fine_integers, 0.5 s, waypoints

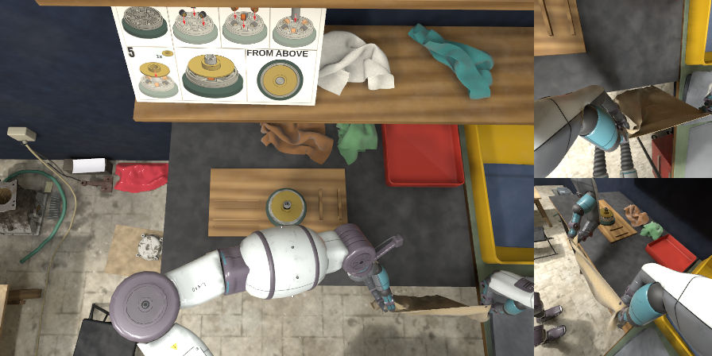R 503 -193 183, -38 -7 -92, 70 63 -34, 0, tips 16 50 154, 28 62 155, 6 63 155. L 457 58 181, -70 -64 -30, -35 -7 94, 0, tips 21 -54 150, 30 -68 154, 6 -67 153. Base. Camera 458 383 1209, 25 5 -97, 19 -98 0
50275,-19279,18287,-11803,-25343,3329,0,1632,4965,15350,2818,6236,15469,581,6291,15533,45729,5814,18131,16634,-9255,-4387,0,2094,-5372,15040,3003,-6807,15398,633,-6679,15275,0,0,0

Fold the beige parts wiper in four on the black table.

55607,-18251,15371,-13887,-26280,1916,0,2353,7410,14463,2851,4579,14819,663,5387,15062,51166,6902,15346,17013,-9712,-3872,0,2354,-6610,14553,2915,-5704,14947,657,-6489,15128,9,-4,1
